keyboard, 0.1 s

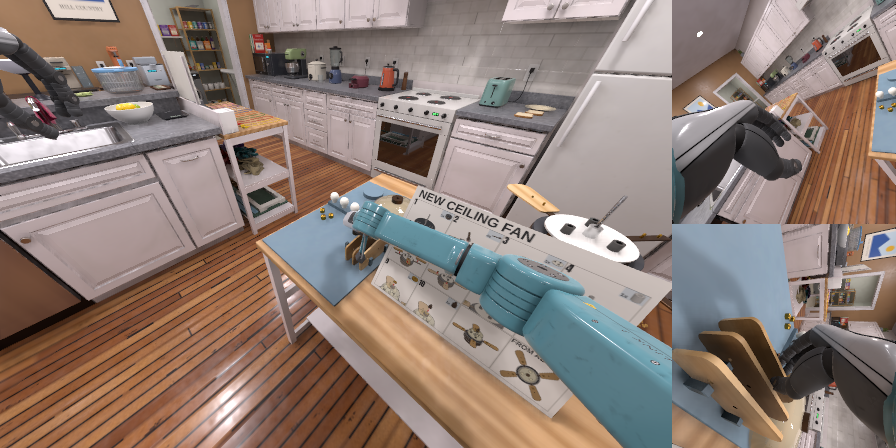R 91 465 537, 48 76 43, -69 3 72, 13, tips 15 34 124, 21 61 125, 4 61 125. L -387 81 334, -1 94 34, 5 34 -94, 33, tips 15 -23 124, 21 -71 125, 4 -71 125. Base. Head 0 39. Camera 544, 0 63 78, 100 0 0

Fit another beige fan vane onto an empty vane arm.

R> x3 thumb -1 -2 1 index 0 -9 -3 middle 0 -9 -4 L> x1
